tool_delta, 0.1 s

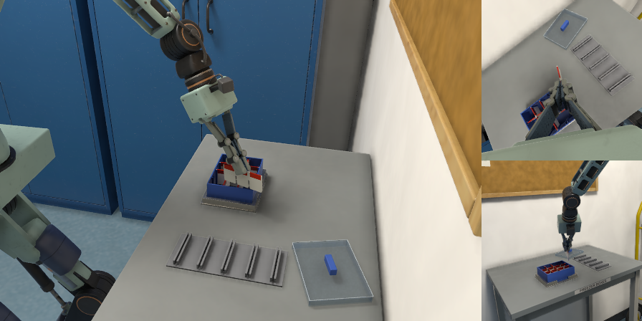R 11 484 779, 44 85 -29, -58 2 -82, 1. Base. Camera 608, 1 52 85, 100 -2 0

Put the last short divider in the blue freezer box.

R481486487509501483499 B500500500
